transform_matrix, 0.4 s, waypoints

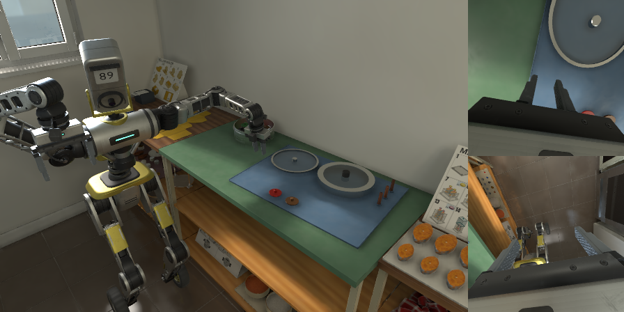R 386 -254 1202, 0 0 -100, 0 -100 0, 110. L 300 539 925, -3 20 -98, 99 13 0, 34. Base. Camera 1252 -377 1641, -68 54 -49, 64 77 -4
right matrix: 1.000 0.000 0.001 0.386 0.000 -1.000 0.000 -0.254 0.001 0.000 -1.000 1.202; gripper: 0.110
left matrix: -0.127 0.991 -0.029 0.300 0.972 0.131 0.196 0.539 0.198 -0.003 -0.980 0.925; gripper: 0.034
base: 0.000 0.000 0.000

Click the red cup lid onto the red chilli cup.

right matrix: 1.000 0.000 0.000 0.386 0.000 -1.000 0.000 -0.254 0.000 0.000 -1.000 1.202
left matrix: -0.037 0.999 -0.011 0.438 0.961 0.038 0.275 0.467 0.276 0.000 -0.961 0.913
